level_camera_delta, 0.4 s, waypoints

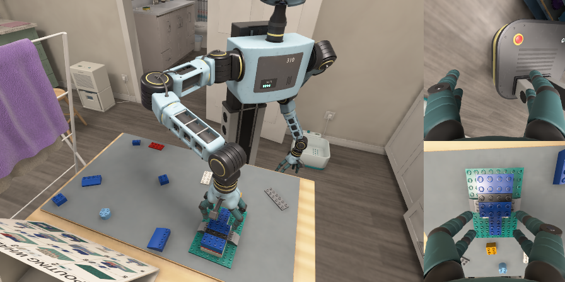R 45 583 385, 0 100 0, -93 0 36, 70, tips 19 -43 131, 19 43 131, -19 42 131, -19 -42 131. L 498 1030 1006, -16 98 -6, -92 -17 -35, 112, tips 19 66 131, 19 -66 131, -19 -66 131, -19 66 131. Base. Camera 1499, 2 62 78, 100 -3 0

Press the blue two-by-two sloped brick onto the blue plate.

R500491500500500500499t500500500i500500500m500500500r500499500 L500500500500500500500i500500500m500500500r500500500 B500500500
